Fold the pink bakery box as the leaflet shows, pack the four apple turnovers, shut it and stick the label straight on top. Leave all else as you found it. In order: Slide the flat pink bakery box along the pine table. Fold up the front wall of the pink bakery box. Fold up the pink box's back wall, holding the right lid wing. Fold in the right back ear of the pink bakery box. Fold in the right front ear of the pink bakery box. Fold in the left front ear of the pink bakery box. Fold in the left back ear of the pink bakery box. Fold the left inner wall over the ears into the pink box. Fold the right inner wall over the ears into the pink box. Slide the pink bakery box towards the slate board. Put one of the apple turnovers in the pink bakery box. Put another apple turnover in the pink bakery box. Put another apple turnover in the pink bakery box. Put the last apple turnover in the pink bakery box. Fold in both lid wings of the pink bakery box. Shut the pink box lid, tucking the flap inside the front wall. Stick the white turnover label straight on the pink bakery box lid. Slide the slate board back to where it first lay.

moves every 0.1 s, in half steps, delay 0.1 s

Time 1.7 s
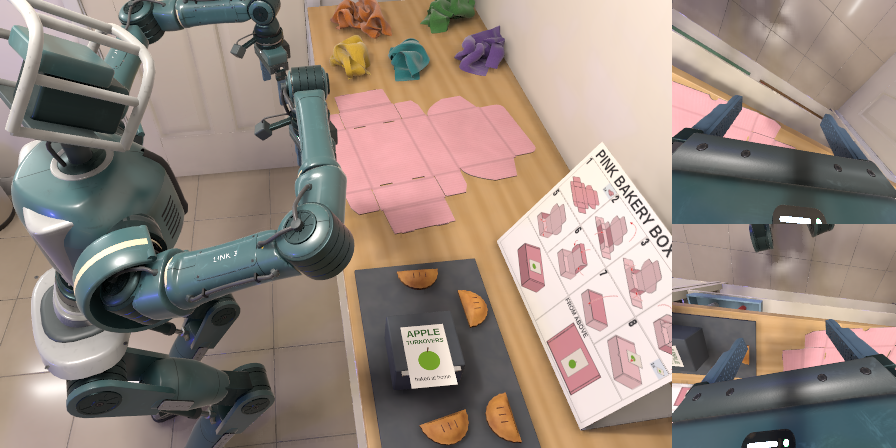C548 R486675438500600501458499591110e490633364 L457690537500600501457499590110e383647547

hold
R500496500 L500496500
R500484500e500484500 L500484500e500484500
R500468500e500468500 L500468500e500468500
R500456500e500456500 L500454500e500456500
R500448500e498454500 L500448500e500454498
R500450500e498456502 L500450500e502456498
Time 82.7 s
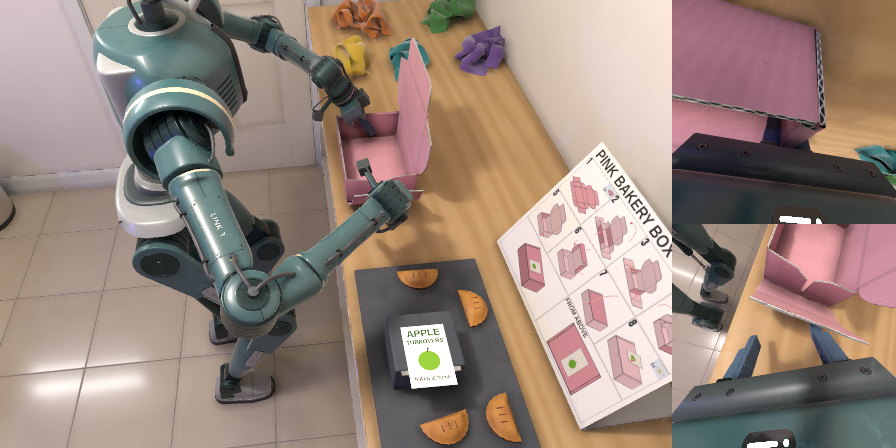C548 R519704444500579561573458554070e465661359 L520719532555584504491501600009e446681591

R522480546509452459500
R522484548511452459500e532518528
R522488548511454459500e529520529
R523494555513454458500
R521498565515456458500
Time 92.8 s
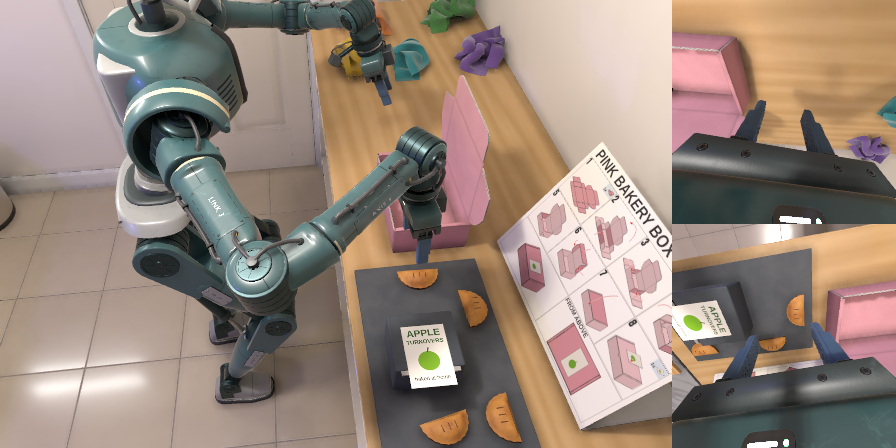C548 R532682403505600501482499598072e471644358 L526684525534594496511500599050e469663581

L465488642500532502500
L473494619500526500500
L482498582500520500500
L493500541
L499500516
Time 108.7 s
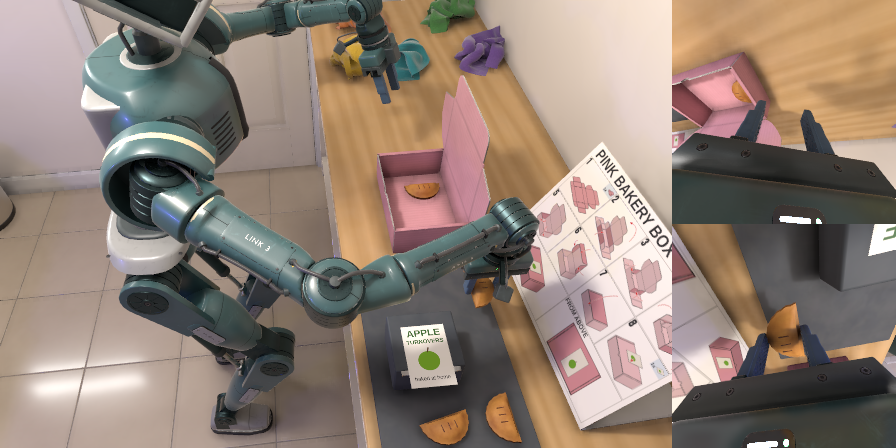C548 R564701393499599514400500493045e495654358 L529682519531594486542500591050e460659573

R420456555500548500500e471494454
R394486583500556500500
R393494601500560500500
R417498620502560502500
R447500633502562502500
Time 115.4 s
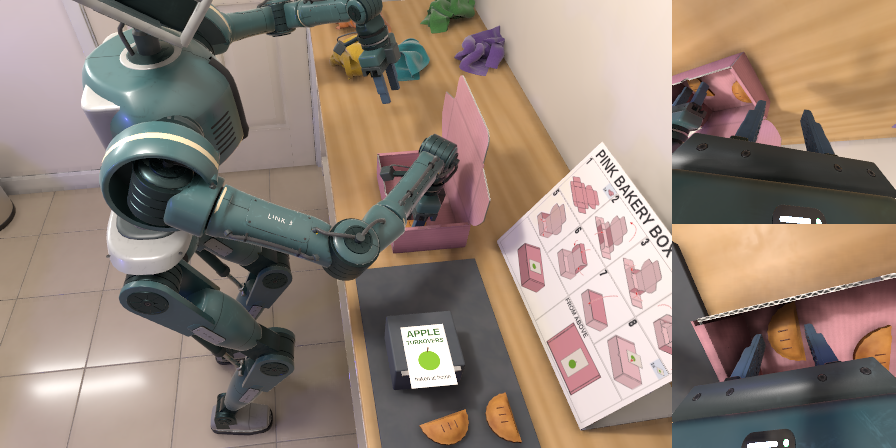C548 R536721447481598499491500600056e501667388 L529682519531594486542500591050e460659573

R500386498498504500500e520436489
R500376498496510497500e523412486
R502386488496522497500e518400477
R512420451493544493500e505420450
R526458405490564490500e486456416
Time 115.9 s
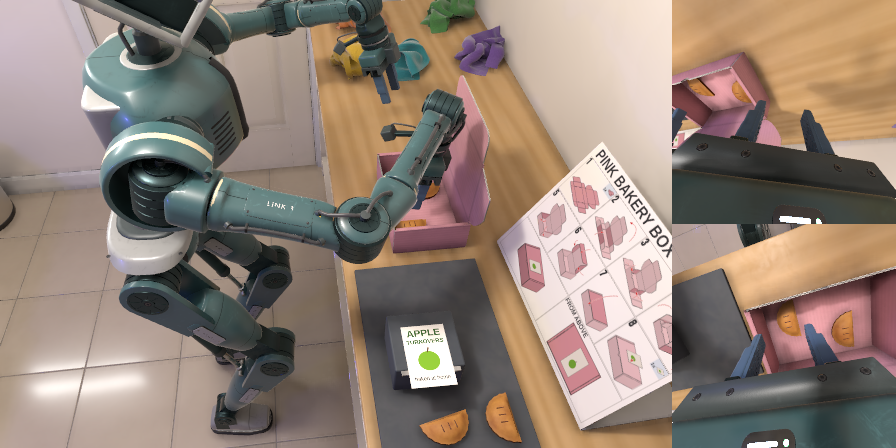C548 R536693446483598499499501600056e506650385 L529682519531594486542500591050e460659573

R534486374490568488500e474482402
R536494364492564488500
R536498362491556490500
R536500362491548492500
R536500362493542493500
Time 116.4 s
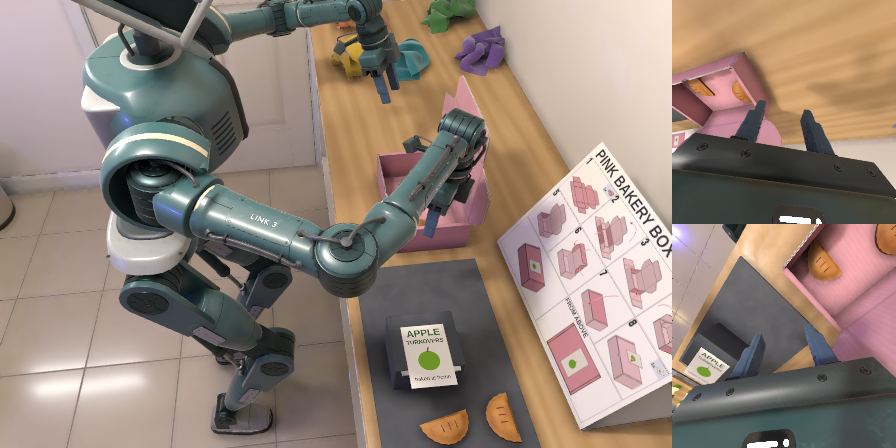C548 R544687416492600498552506585056e499643362 L529682519531594486542500591050e460659573

R536500364493540493500
R535500370493538493500
R533502376493538493500e474488463
R533506380493538493500
R532512384493540493500
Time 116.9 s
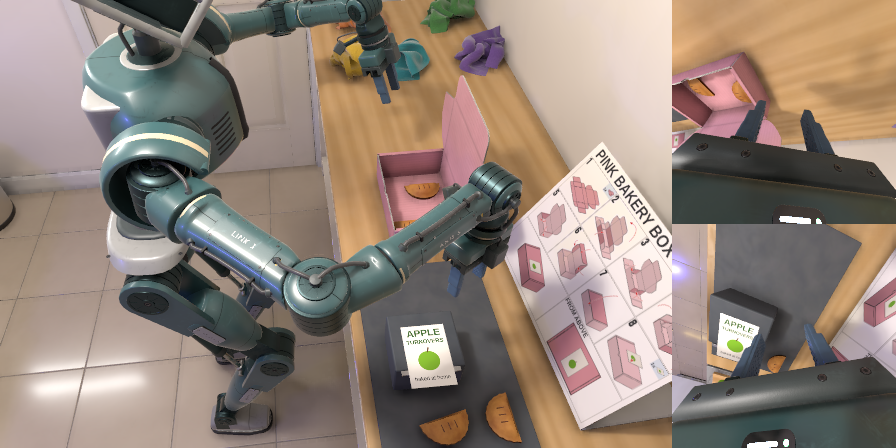C548 R553688381496600495580506560056e490642348 L529682519531594486542500591050e460659573

R529524389493540493500
R528532393491542490500
R528540397491542490500
R525544403493540493500
R521538424495532493500
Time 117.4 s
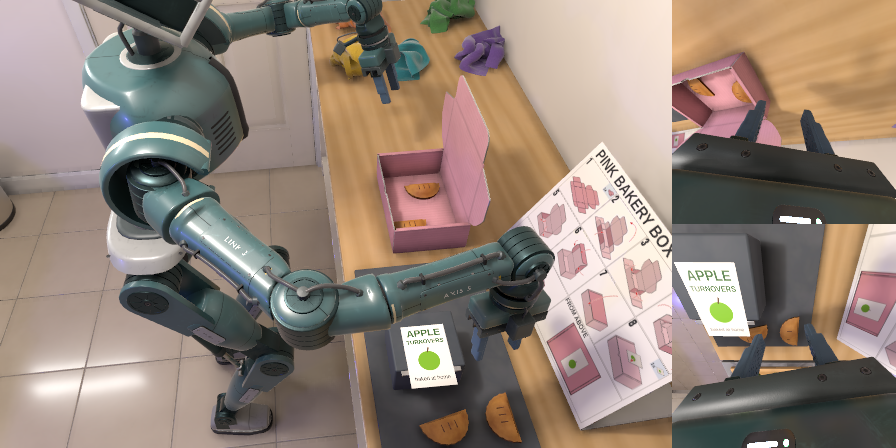C548 R560694352500599489596503526056e487644344 L529682519531594486542500591050e460659573

R515528450495522495500
R508514475496512497500
hold
hold
hold
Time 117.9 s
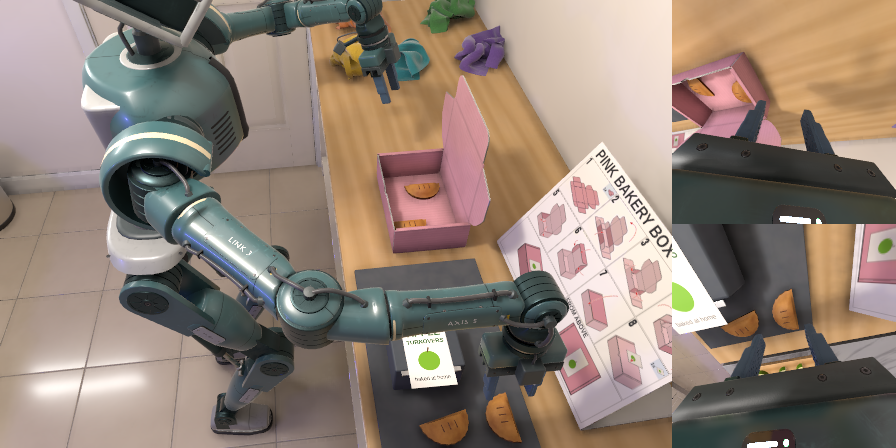C548 R564700340501599486600500508056e488646346 L529682519531594486542500591050e460659573

hold
R502542498500502500504
R505580495500504500500
R503590494
R503572494
R501556494500500498500
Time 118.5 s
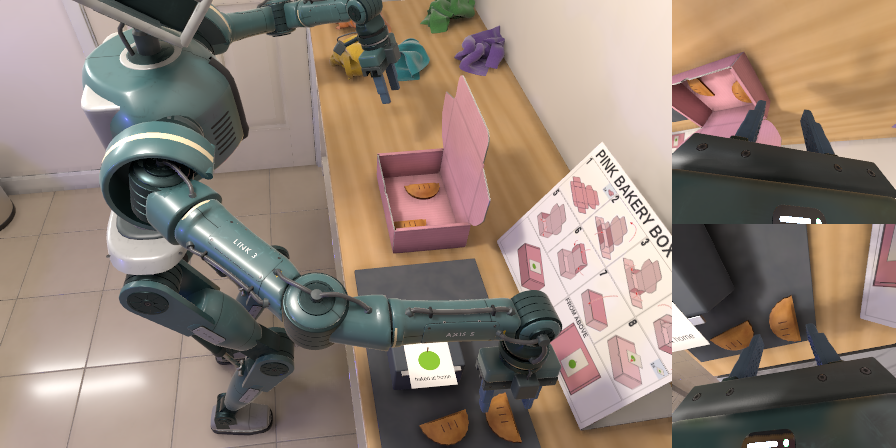C548 R564713339500599486600501507060e490651348 L529682519531594486542500591050e460659573

R501546496
R501526496
R500510498
hold
hold
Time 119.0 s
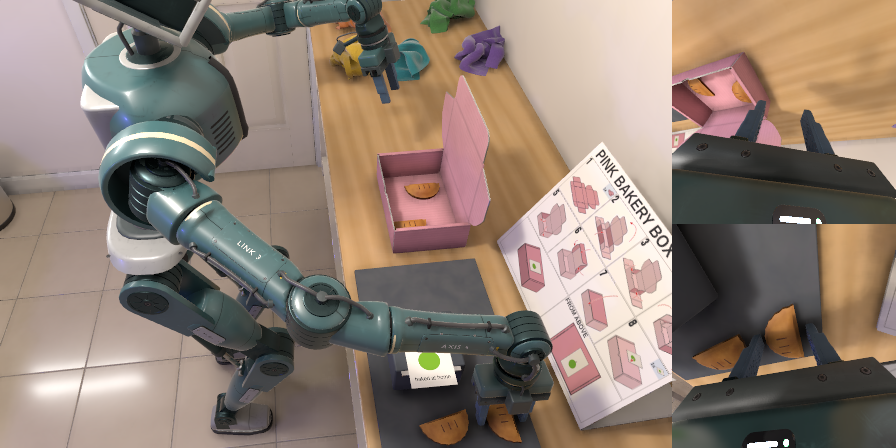C548 R564722338502599486600499507060e490655351 L529682519531594486542500591050e460659573

hold
R500502500500500502497
R500498500
hold
R498498500500500500497
hold
R500498500500500500497
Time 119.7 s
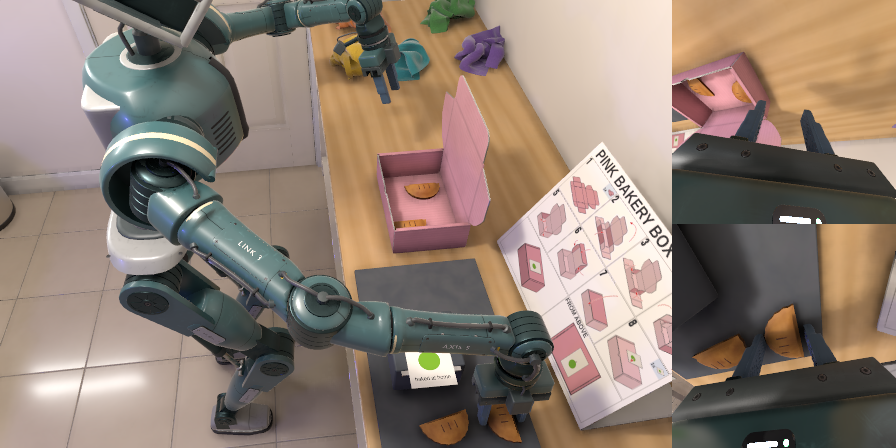C548 R564721338501599486600500507054e490655351 L529682519531594486542500591050e460659573

hold
R500500500500500500497
hold
R500500500500500500497
hold
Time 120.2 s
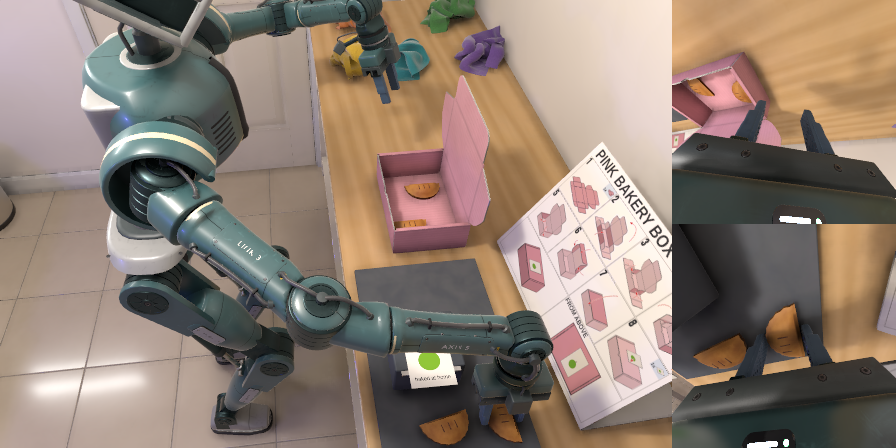C548 R564721338501599486600500507048e490655350 L529682519531594486542500591050e460659573

R500498500500500500497
R500488500
R500474500
R502446498
R500420498e497460483
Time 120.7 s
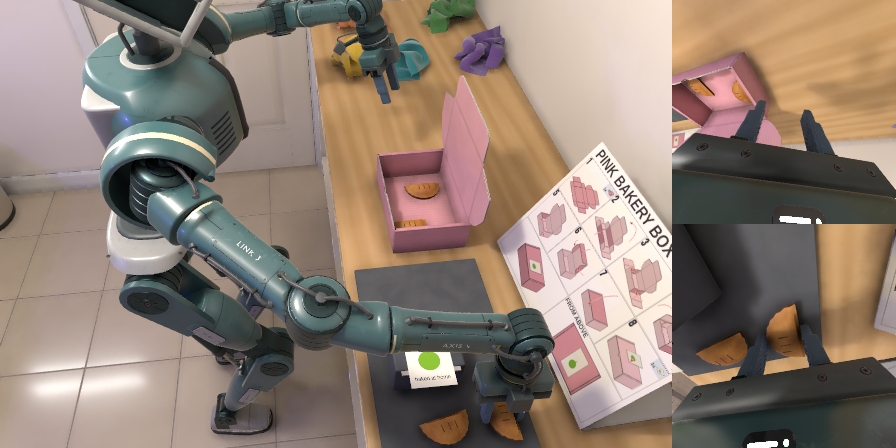C548 R564719338501599486600500507045e490654350 L529682519531594486542500591050e460659573

R500394500500492500500
R499384508500480500500
R498414546500456500500
R495454590500436500500
R483482623500430502500
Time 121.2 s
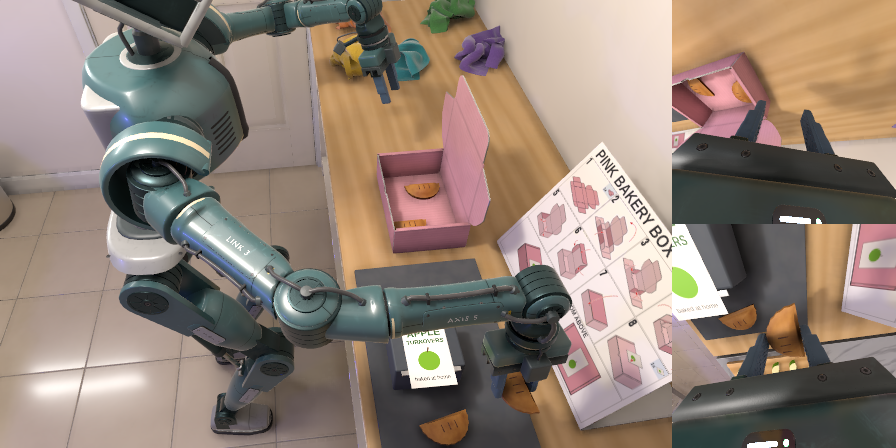C548 R564695341504599487598499522045e488644345 L529682519531594486542500591050e460659573

R471492635500436502500e497496495
R458498637500446500500
R452502636502456500500
R446502635502464502500
R444502635502468502500
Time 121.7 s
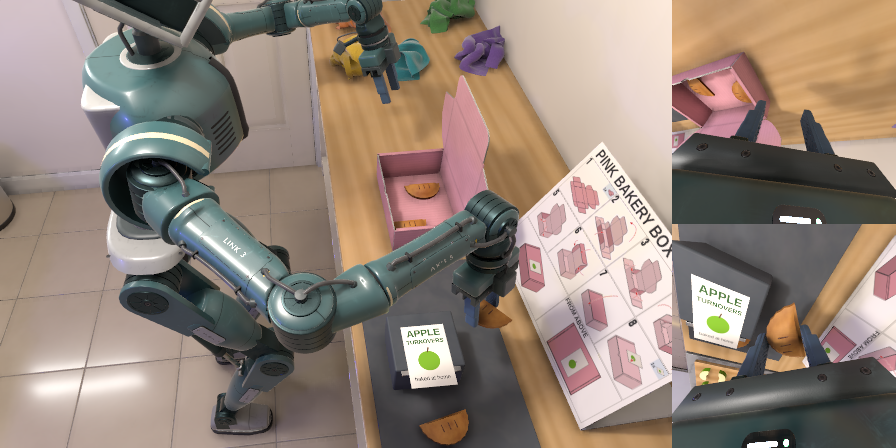C548 R556692375510599489572500569045e487644344 L529682519531594486542500591050e460659573

R445500631502468500500e524506528
R447500631502468500500e532502540
R452500628500468500500e536502549
R462502625500466500500e540506562
R488502632502462500500e547504581
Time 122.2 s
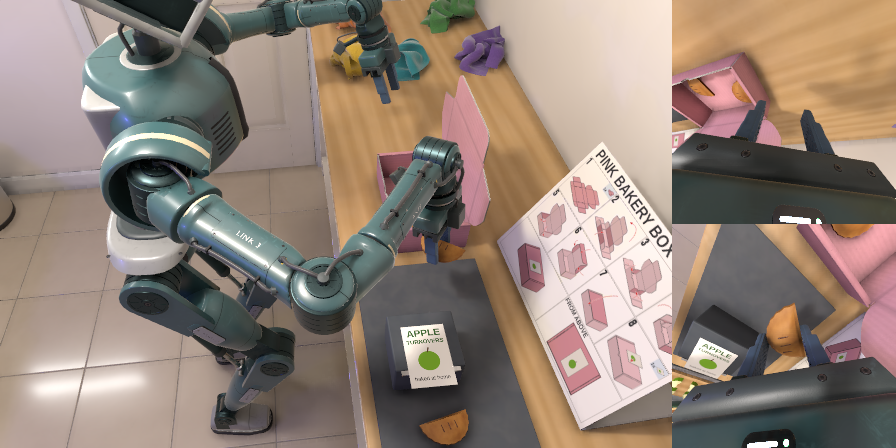C548 R543692409513599493549500587045e494645353 L529682519531594486542500591050e460659573

R512506640502458502500e551502604
R534510644500458502500e548502622
R547510640500458500500e538500630
R546514624502460498500e526500620
R536522599502466498500
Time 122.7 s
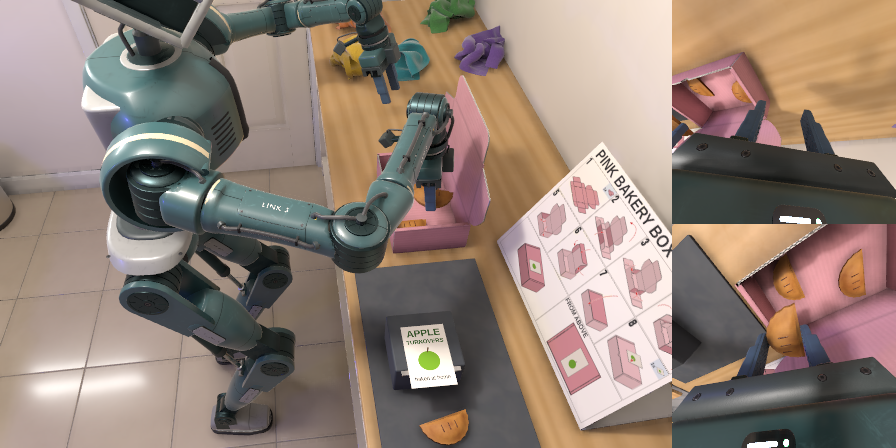C548 R547694445513599497515501599045e506646381 L529682519531594486542500591050e460659573

R519544566500474498500
R507564540500480498500
R501568518502488500500
R501554506502494500500
R500530502
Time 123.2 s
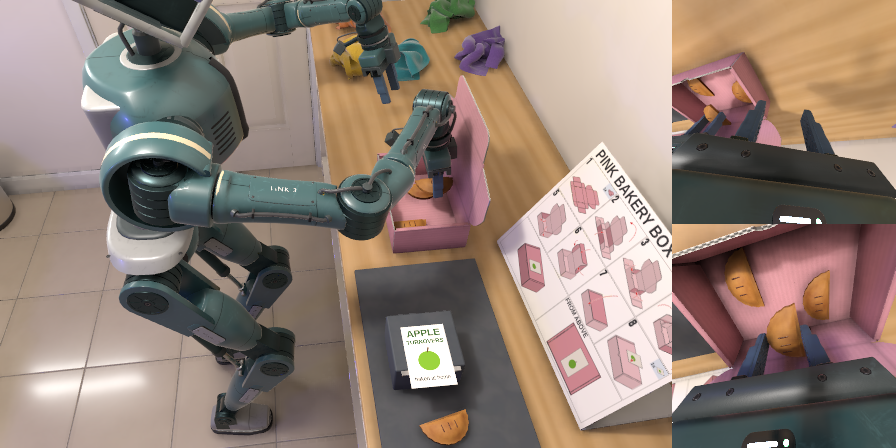C548 R551706462513599501492500600045e506651397 L529682519531594486542500591050e460659573

R500510500
hold
hold
hold
R498528500
R496554499
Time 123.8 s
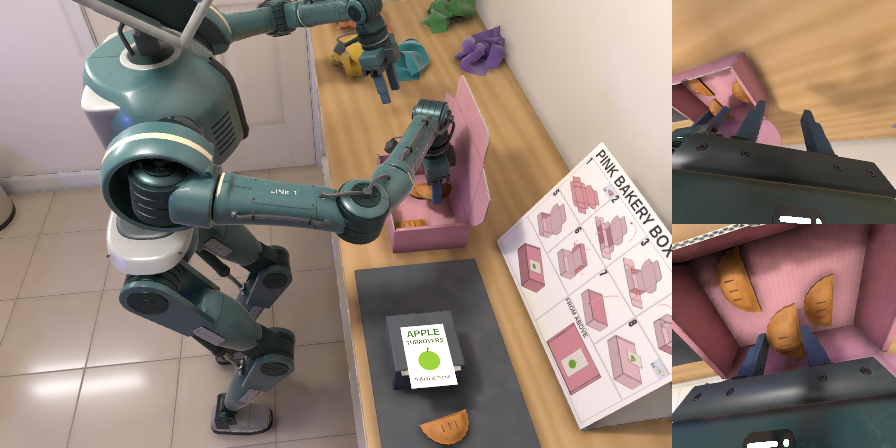C548 R551710462514599502491500600045e506653397 L529682519531594486542500591050e460659573

R496562499
R500550502e495518507
R499530508
R499510516
R497500528
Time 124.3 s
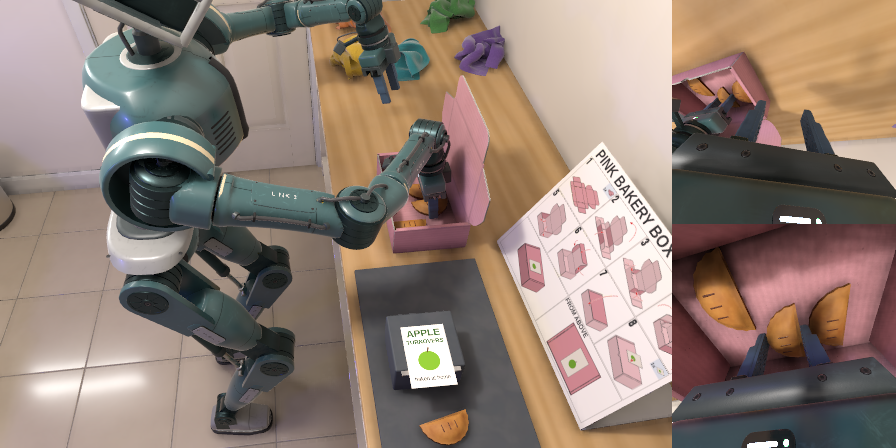C548 R551723463514599501492500600045e505659399 L529682519531594486542500591050e460659573

R496498534
R497500530
R499500520
R498500510
hold
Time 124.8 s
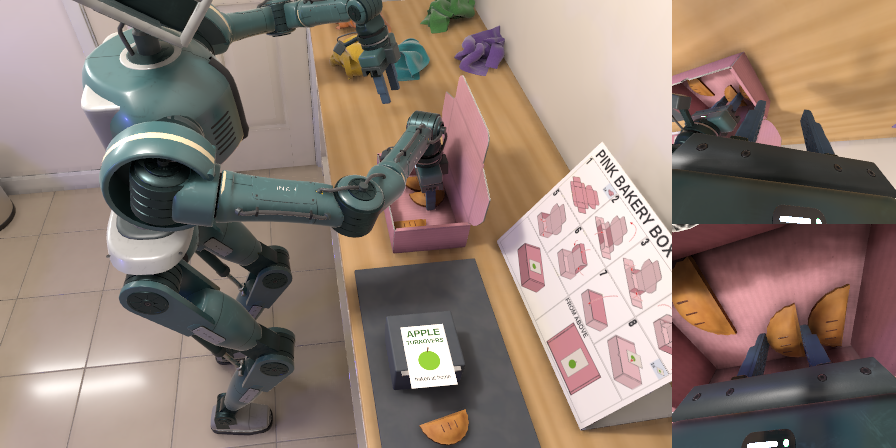C548 R550723469514599501492500600045e504659405 L529682519531594486542500591050e460659573

R500500490
R502500474
R506500454
R505500446
R504500462
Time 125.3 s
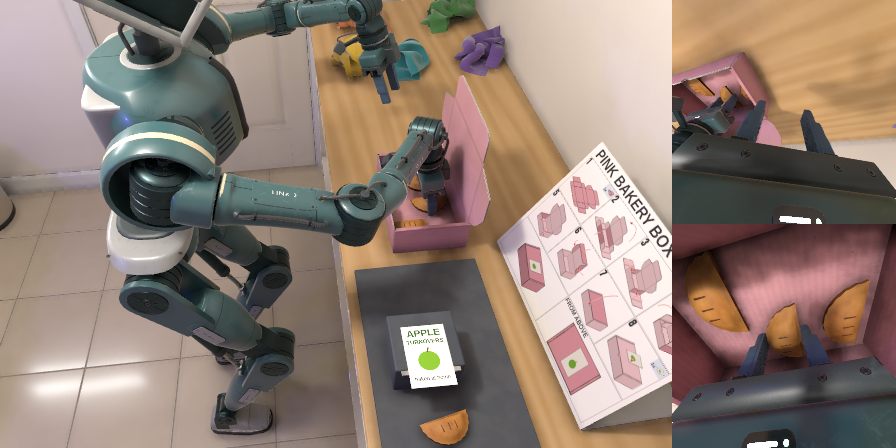C548 R551723463514599501492500600045e504659401 L529682519531594486542500591050e460659573

hold
R500498500
hold
R500500498500498500511
hold
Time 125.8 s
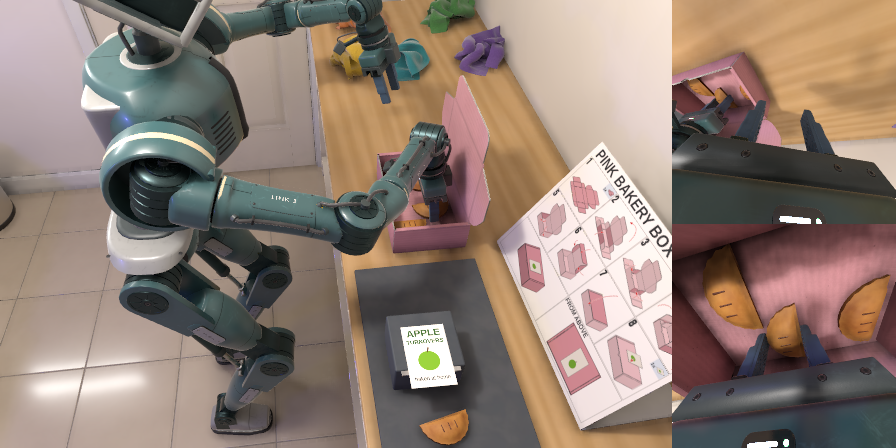C548 R551722460514599501491500600045e504659396 L529682519531594486542500591050e460659573

R500502500500500500500
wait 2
R500502500
R500496500
R500468500e507478495
R500434500
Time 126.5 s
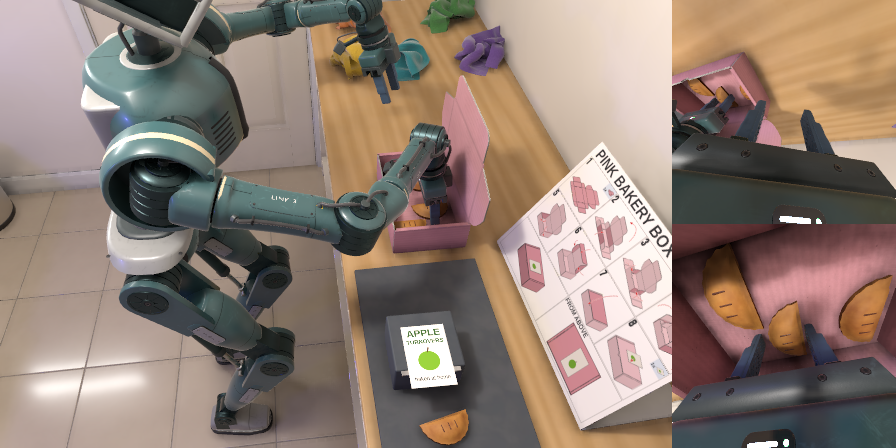C548 R551723460514599501491500600056e504660396 L529682519531594486542500591050e460659573

R492402499
R482382499500500500500
R463380494500498498500
R446396481500496498500e502452454
R450432435500492498500e492470417
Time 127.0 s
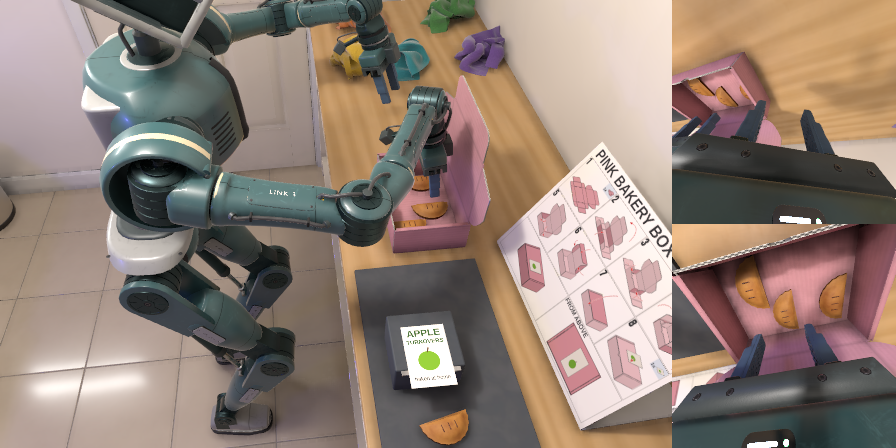C548 R547698460515599502490499600056e507648391 L529682519531594486542500591050e460660573

R466464391503488496500e476484378
R479488360503488496500
R489496352503490496500
R499500354502492498500
R505502351500492498500
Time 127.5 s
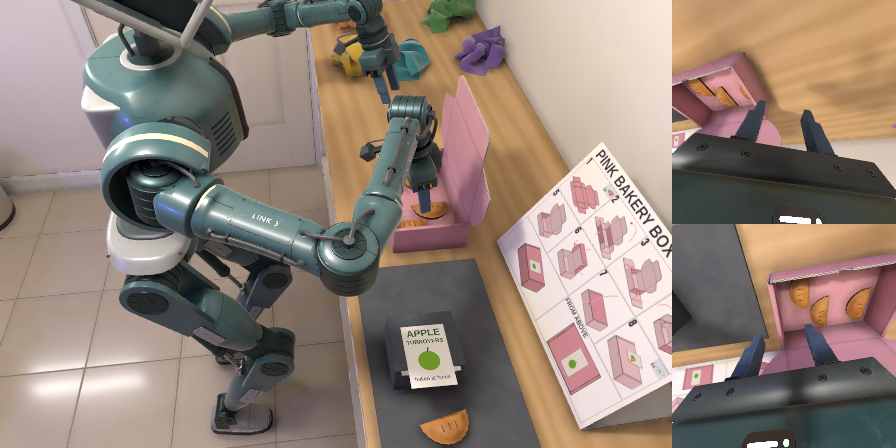C548 R538687433519598506482498598056e499644362 L529682518531594486542500591050e460659573

R511502354500494498500
R513502356500494498500e418490411
R513502356500494498500
R512502358500496498500
R507504365500496498500
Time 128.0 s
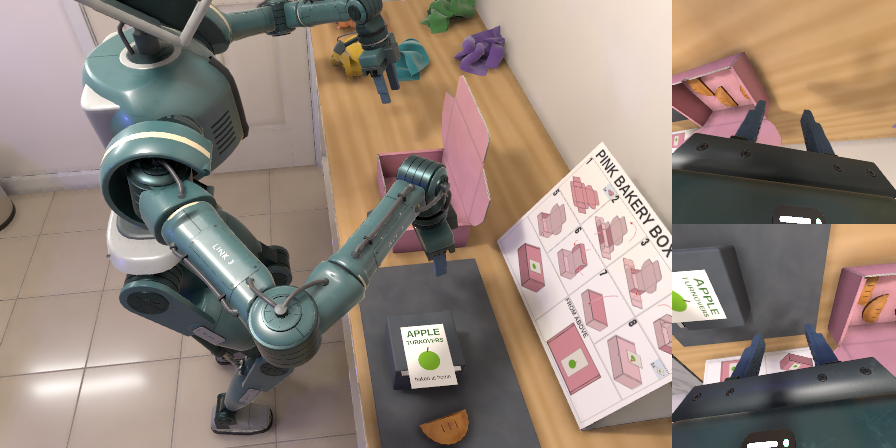C548 R541687394521598508475497597056e479643336 L529682519531594486542500591050e460659573

R502504370500494498500
R497508374500494498500
R495514377501494496500
R490520383503494496500
R487526386502494498500
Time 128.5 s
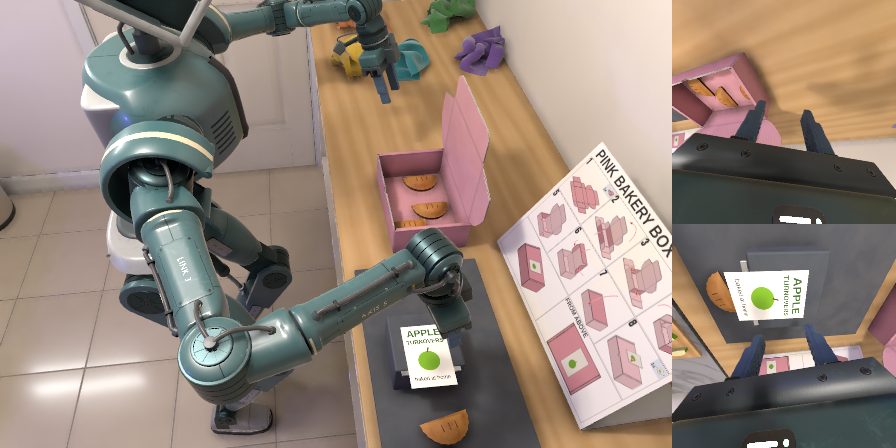C548 R541689360523597510471497596056e460642325 L529682519531594486542500591050e460659573

R487532388500494498500
R486534394501492496500
R486528416
R487520443500496498500
R495510473
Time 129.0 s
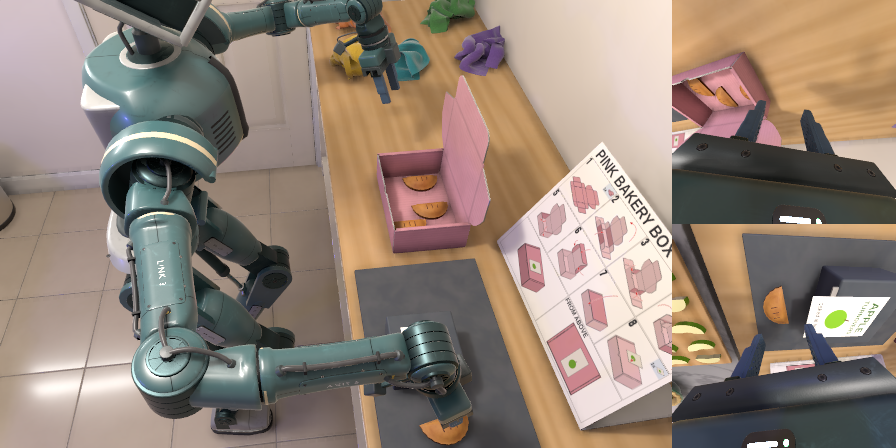C548 R537697333524596513465496594056e449640321 L529682518531594486542500591050e460659573

hold
R500500500
hold
R500500500
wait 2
R509534506500504500504
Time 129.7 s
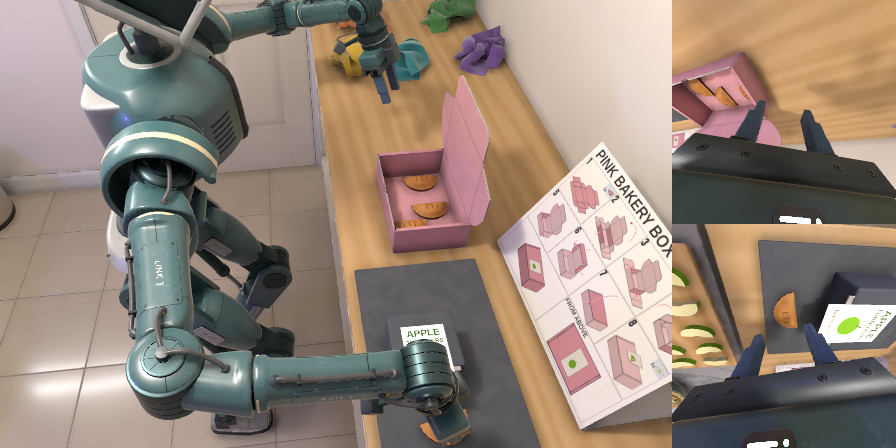C548 R536698329525596513464497593056e448640321 L529682519531594486542500591050e460659573

R517566509500506500500
R518578511500506500500
R517568509
R513558508
R511550506e519512507
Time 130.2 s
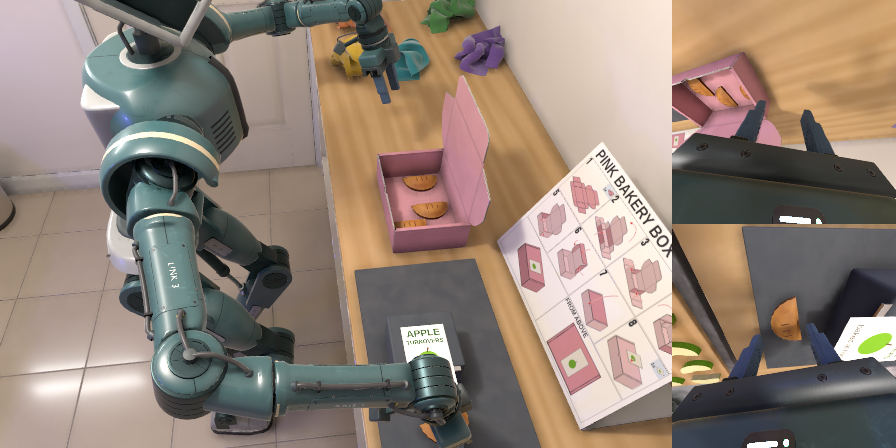C548 R540713331525596512468497595060e453644323 L529682519531594486542500591050e460659573

R510542504e517508507
R510532504e515510507
R504520503e510504504
hold
hold
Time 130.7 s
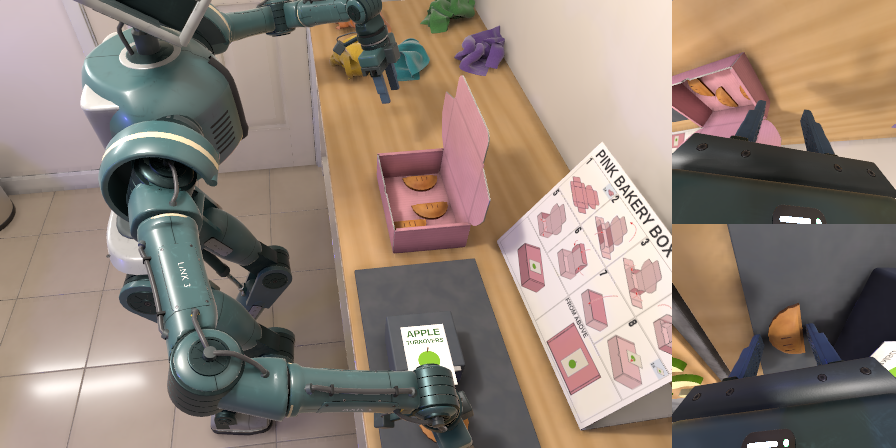C548 R542721332526596511468497595060e457646324 L529682519531594486542500591050e460659573

hold
hold
R500502502502500500497
R502498502
R502498502502500500497
hold
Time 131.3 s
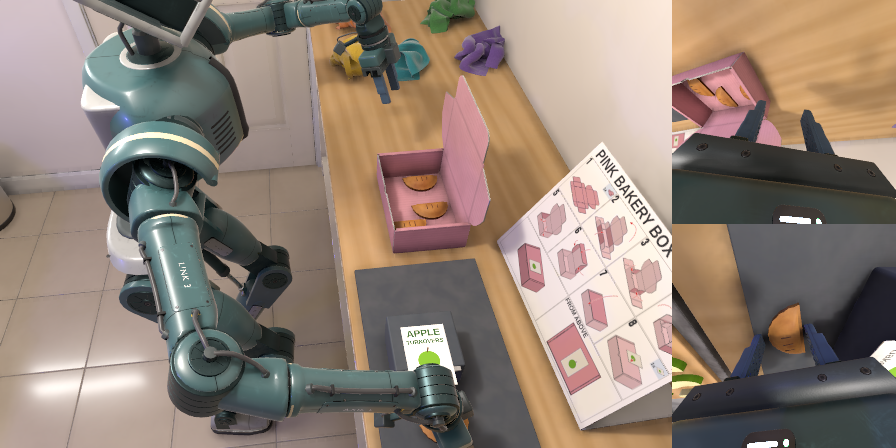C548 R542721332525596512468497595054e457646324 L529682519531594486542500591050e460659573

R500498500500500500497
hold
R500500500500500500497
hold
R498500500500500500497
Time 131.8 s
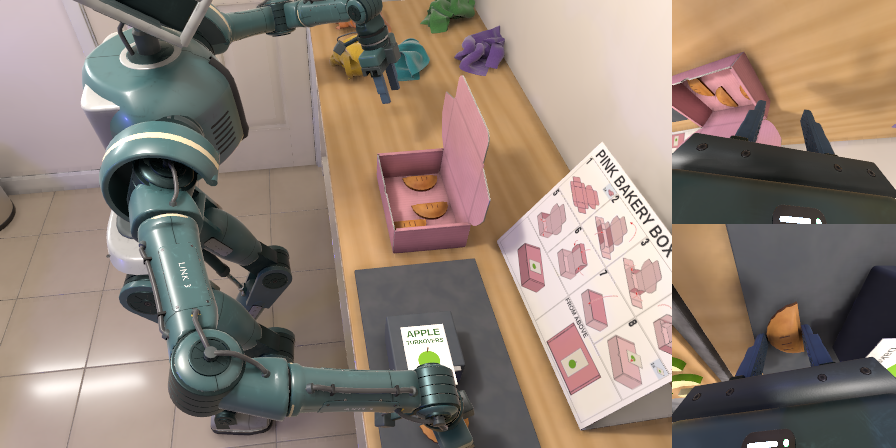C548 R542721333525596512468497595048e457646324 L529682519531594486542500591050e460659573

hold
R500500500500500500497
R500498500
R500488500
R500472498
R501446496
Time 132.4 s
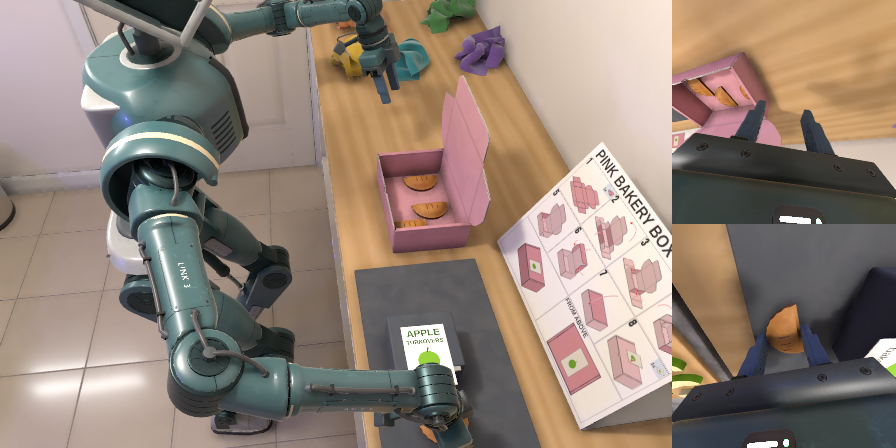C548 R542720333525596512468497595045e457646324 L529682519531594486542500591050e460659573

R501422494
R501404492
R502398498
R500410526500504502500
R497428564500506502500
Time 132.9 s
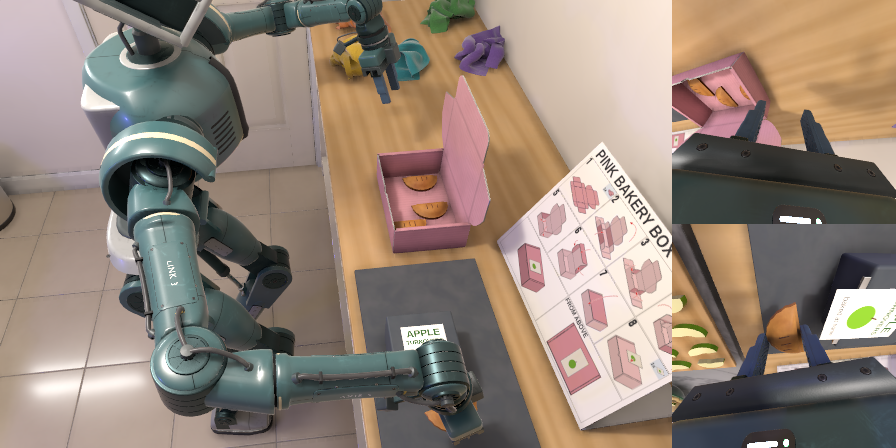C548 R542700331525596512468497595045e454641323 L529682519531594486542500591050e460659573

R496450607499510504500
R495468635499512504500
R493484647499510504500
R492496643500506502500e555506524
R492500641500504502500e560504529
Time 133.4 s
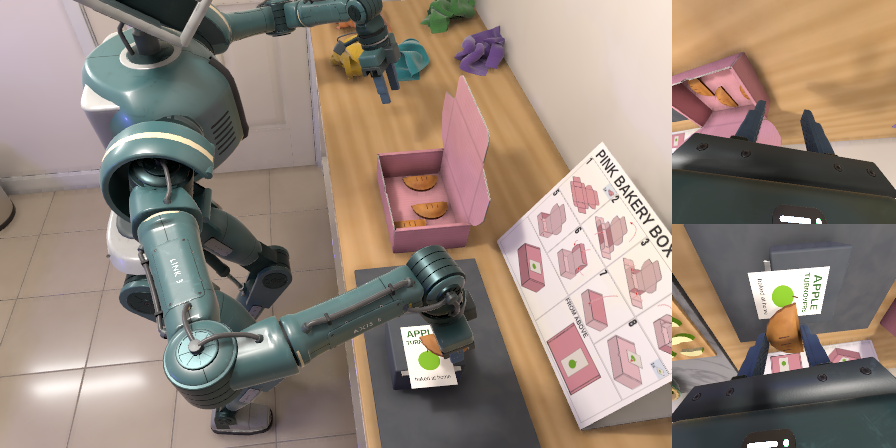C548 R541687359524597509476497597045e460641325 L529682519531594486542500591050e460659573

R494500643500504502500e571506538
R493500645502504502500e577506548
R491500645502504500500
R492500643500504500500
R491500645500504500500
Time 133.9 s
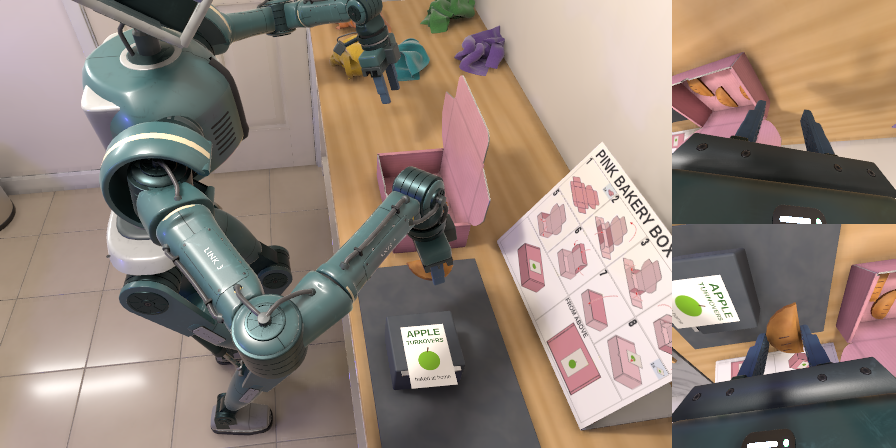C548 R539688396523597508480497598045e478643336 L529682519531594486542500591050e460659573

R493500649500506502500
R492500651502506502500e580500611
R492504653502506502500
R492506653500506500500
R492510653500504500500
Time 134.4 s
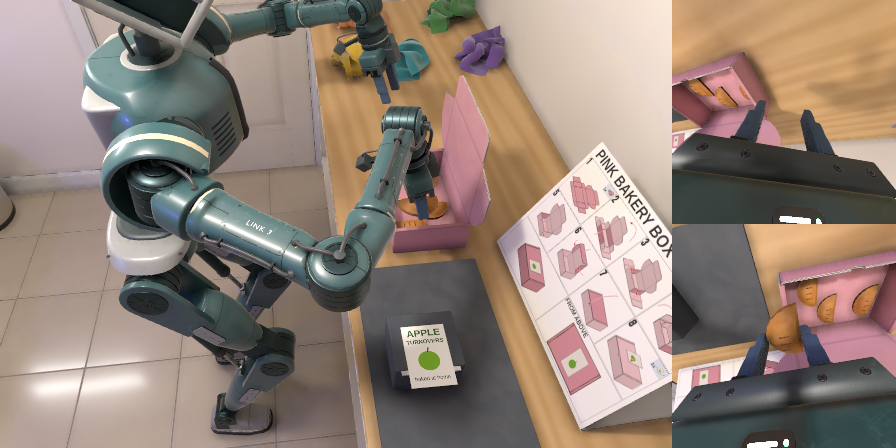C548 R538688435521597507485496599045e500644362 L529682519531594486542500591050e460660573

R494514643500504500500
R493520610502504502500e517504602
R495530576502504500500
R499556542
R500582526502502500500
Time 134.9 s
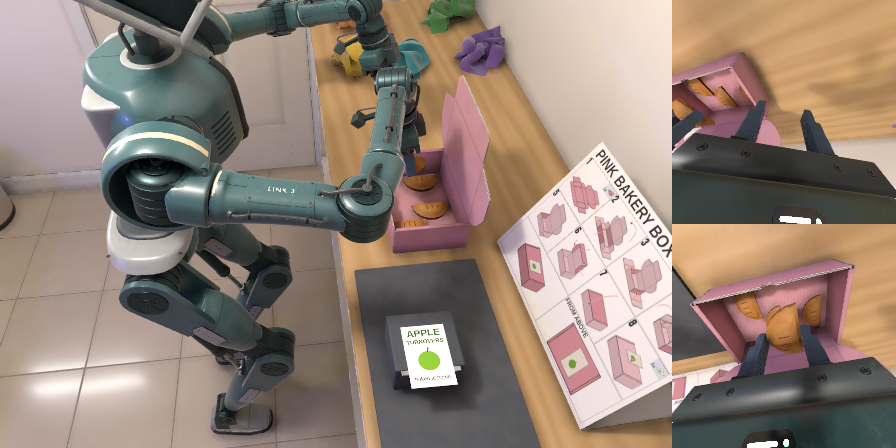C548 R536693467521598505489497599045e507646392 L529682519531594486542500591050e460659573

R500580514
R499560508500500500500
R500532502
hold
hold
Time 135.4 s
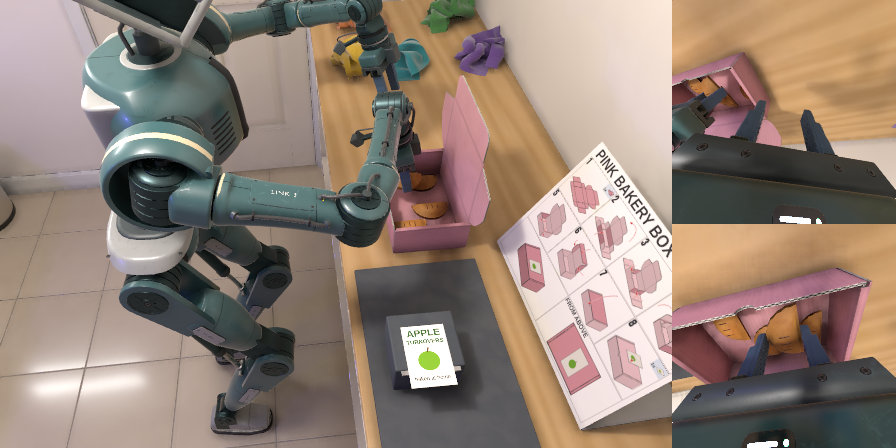C548 R536709471520598505490497599045e506655396 L529682519531594486542500591050e460659573

R500500500
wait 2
R500528500
R500556500e494524501
R498564500e493526503
R500552500e494520501
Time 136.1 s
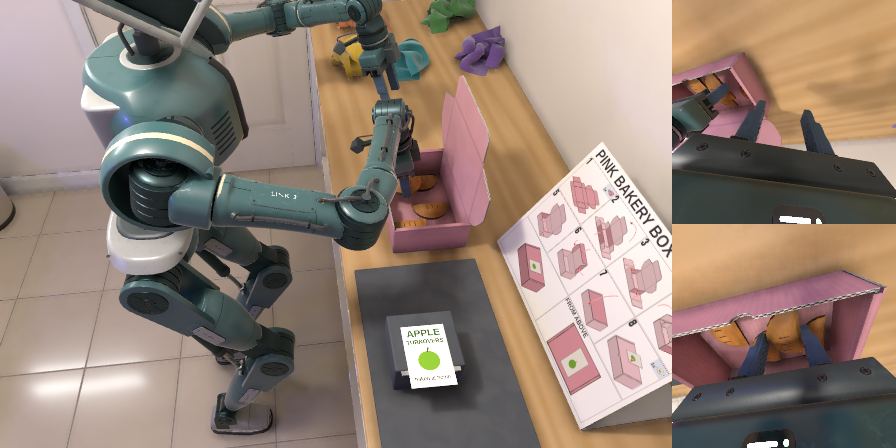C548 R536715471520598505490497599045e505657396 L529682519531594486542500591050e460659573

R500530500
hold
hold
hold
R500500500500500500513 L500500500500500500508
R500502500
